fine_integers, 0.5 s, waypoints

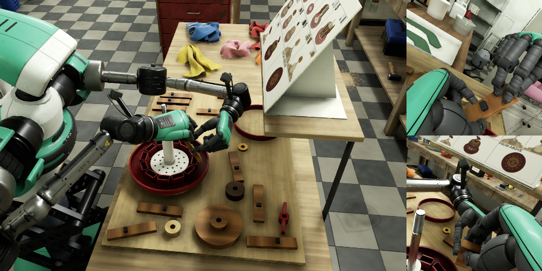R 522 -65 225, 16 46 -87, 84 39 36, 8, tips 15 32 124, 24 55 126, 6 56 125, -10 40 65, -22 39 59. L 548 -53 176, -85 -39 -35, -41 91 -3, 13, tips 15 -27 124, 15 -66 125, 6 -45 62, -10 -42 56, -22 -42 51. Base. Camera 652 -749 826, -8 75 -66, 99 10 -1
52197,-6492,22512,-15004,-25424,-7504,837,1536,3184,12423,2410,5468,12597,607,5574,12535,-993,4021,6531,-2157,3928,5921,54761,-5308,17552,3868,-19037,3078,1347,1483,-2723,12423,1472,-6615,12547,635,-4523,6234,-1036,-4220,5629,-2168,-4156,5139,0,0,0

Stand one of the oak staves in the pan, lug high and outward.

52184,-6488,22517,-15000,-25427,-7502,0,1629,4929,11935,2202,4533,12259,571,4865,12220,-985,4015,5984,-2044,3958,5408,54822,-5317,17674,3868,-19033,3078,1599,1449,-2489,12444,1465,-6850,12577,634,-4447,6288,-1058,-4247,5595,-2127,-4152,5137,3,-4,-2
